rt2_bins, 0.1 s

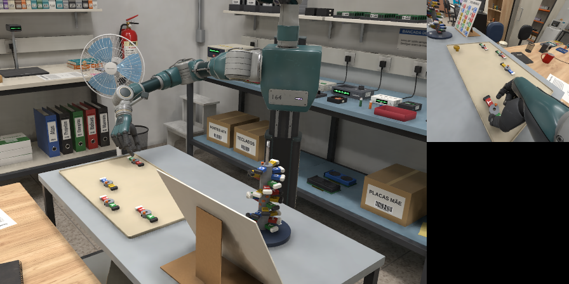R 220 -518 902, 2 42 -91, 100 -4 0, 23, tips 14 20 124, 15 74 125, 6 43 74, -10 40 66, -21 39 59. Base. Camera 1581 106 1457, -92 -22 -33, -24 97 2

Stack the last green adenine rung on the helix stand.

0 129 128 124 128 128 128 196 128 128 128 128 127 128 128 128 128 128 128 128 128 128 128 128 128 128
